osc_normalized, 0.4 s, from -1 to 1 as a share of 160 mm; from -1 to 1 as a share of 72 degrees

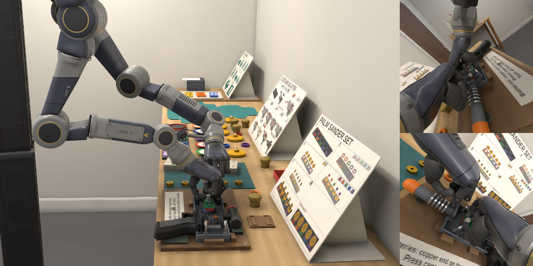R 412 -231 26, 8 -2 -100, 96 -26 8, 4, tips 17 32 106, 19 60 108, 6 44 68, -10 42 60, -21 40 55. L 438 -175 45, -10 -37 -92, 24 89 -38, 0, tips 21 -44 80, 17 -51 125, 6 -44 74, -10 -40 66, -22 -39 59. Base. Camera -35 -1525 614, 30 92 -27, 95 -30 1

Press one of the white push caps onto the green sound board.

[-0.002, -0.008, 0.051, 0.000, 0.000, 0.000, 0.89, 0.000, 0.000, 0.000, 0.000, 0.000, 0.000, 0.000, -0.001, 0.027, 0.006, -0.007, 0.023, -0.003, -0.006, 0.015, 0.000, 0.000, 0.000, 0.000, 0.000, 0.000, 1.00, 0.000, 0.000, 0.000, 0.000, 0.000, 0.000, 0.000, 0.000, 0.000, 0.000, 0.000, 0.000, 0.000, 0.000, 0.000, 0.000, 0.000, 0.000]
